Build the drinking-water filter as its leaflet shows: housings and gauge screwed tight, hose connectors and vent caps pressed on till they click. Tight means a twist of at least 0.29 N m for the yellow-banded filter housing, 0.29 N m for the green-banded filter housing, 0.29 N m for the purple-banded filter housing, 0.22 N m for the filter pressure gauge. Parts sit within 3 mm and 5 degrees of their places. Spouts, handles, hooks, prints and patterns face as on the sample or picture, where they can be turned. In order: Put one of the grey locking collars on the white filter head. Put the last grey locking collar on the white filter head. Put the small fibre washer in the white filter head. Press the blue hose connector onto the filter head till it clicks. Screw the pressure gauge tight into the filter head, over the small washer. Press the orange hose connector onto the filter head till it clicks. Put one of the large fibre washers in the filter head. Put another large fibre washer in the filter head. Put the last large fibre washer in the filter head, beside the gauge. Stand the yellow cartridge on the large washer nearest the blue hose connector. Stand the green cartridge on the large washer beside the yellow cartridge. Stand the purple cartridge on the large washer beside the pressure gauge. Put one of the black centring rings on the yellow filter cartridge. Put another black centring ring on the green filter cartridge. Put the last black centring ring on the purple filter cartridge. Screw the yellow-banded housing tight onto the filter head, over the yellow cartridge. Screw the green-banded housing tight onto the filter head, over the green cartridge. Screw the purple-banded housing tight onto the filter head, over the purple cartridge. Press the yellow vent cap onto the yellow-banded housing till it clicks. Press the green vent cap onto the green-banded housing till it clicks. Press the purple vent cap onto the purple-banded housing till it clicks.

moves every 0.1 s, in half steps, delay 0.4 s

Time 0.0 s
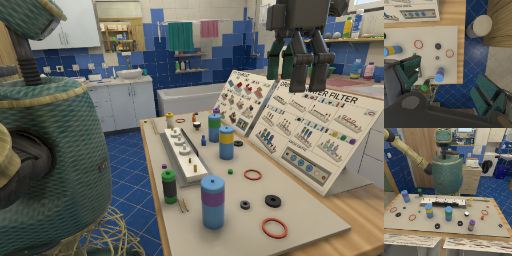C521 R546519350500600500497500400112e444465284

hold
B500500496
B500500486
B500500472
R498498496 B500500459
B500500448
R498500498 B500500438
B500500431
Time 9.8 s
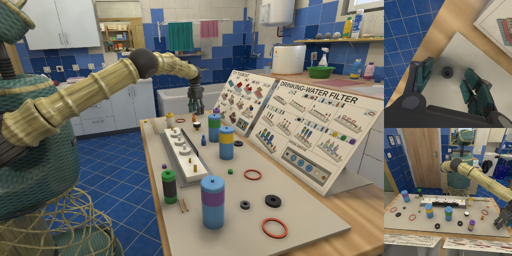C521 R500599572500600500558500419071e452515464

hold
hold
hold
R498498500
hold
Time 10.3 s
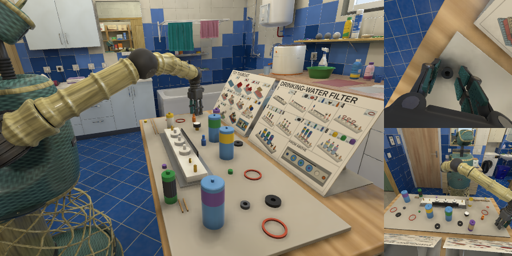C521 R500600571500600500558500419044e452515464

hold
hold
R500500500500500500476
hold
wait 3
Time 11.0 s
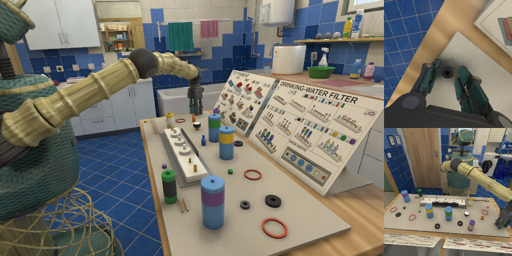C521 R500600571500600500558500419044e452515464

hold
R500488500
R498472500
R498456496
R495450488
R488454465
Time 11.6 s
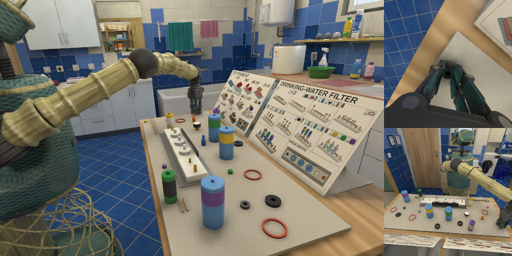C521 R500600571500600500558500419023e452515464

R480462438e511440431
R471462410e513426404
R465462395e505418393
R461464387e499420388
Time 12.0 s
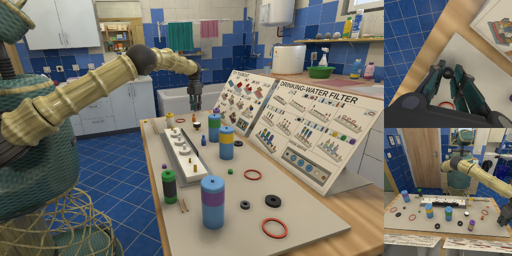C521 R500592571500600500558500419023e450510462

R458464384e496428384
R460466383
R462466383
R462466383e483448385
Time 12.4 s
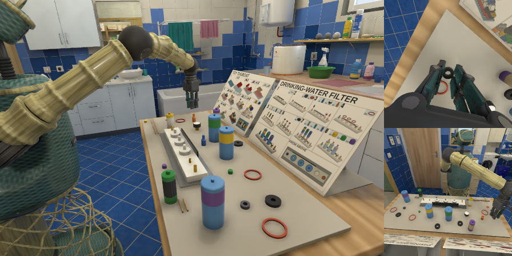C521 R494584553501600500558500419023e452494444

R462466381e480456383
R462472383e477462388
R463480389e475468394
R466502405e481482413
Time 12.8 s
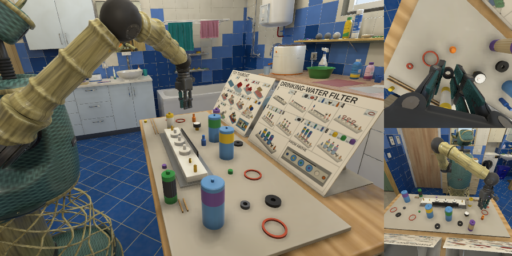C521 R486576528501600501559500419023e449479419

R474528424
R485550451
R493554475
R497544492
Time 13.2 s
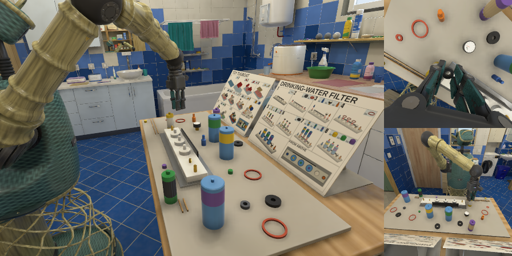C521 R478570504501600501559500419023e445470395

R498528498e512512503
R498512500e510508501
R500504500e504502500
hold
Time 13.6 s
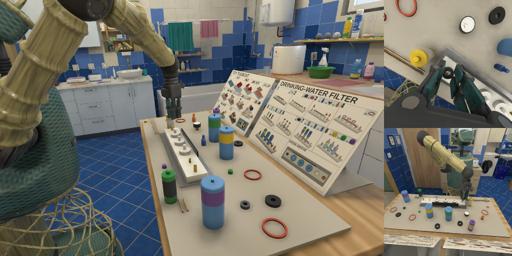C521 R474578492501600500558500419023e444470386

hold
R492500497
R483502492
R481508488
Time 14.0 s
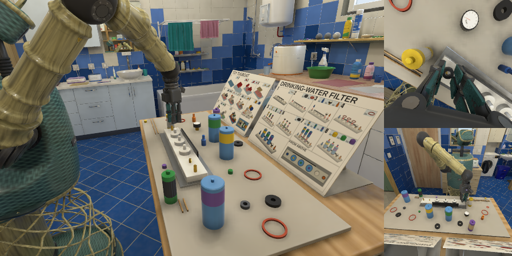C521 R474582492500600500558500419023e446472387

R485516489
R491522495
R498524500
R500524500
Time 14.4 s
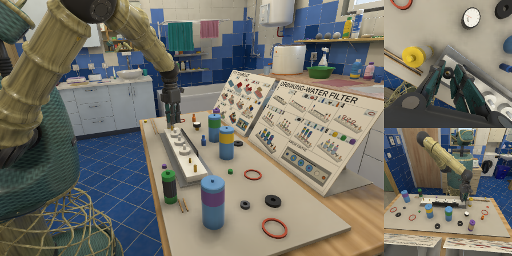C521 R473583491500600500558500419023e445471386

R500528500
R500522500
R498514500e508510499
Re506508497
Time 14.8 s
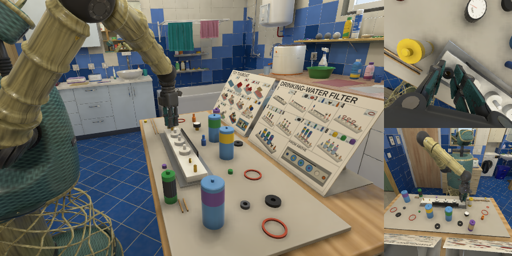C521 R471586489500600500558500419023e445471386

hold
hold
hold
R500500500500500500521
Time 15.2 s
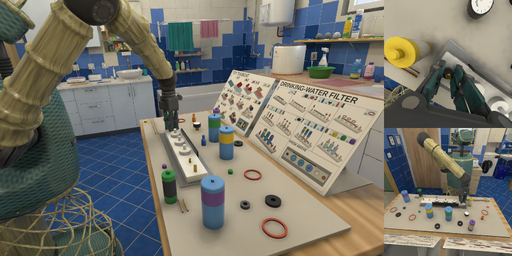C521 R470591489500600500558500419023e446473387

hold
hold
hold
hold
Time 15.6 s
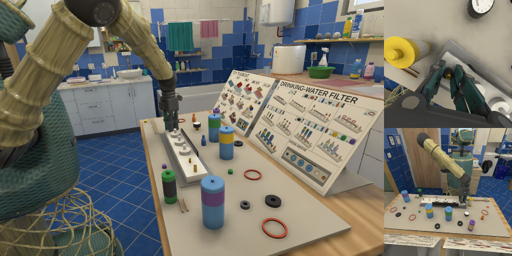C521 R470591489500600500558500419023e447473387

hold
R500486500
R500470500
R503448494
R508438483
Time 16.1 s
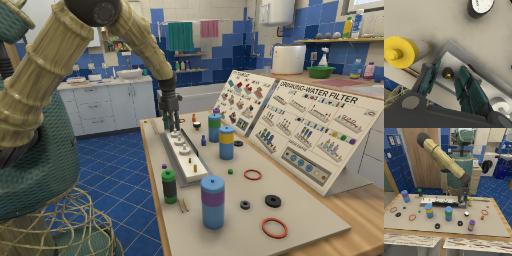C521 R471591489500600500558500419044e447473387

R516450462e487494447
R528468441e495506432
R542486415500498502500e496514418
R550496397e493518408
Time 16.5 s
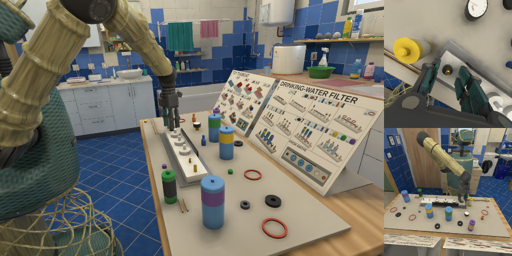C521 R471585489500600500558500419044e444471385

R553500386500498500500e490524402
R557502384e488528403
R557504384498498500500e487532407
R557506384e485534411
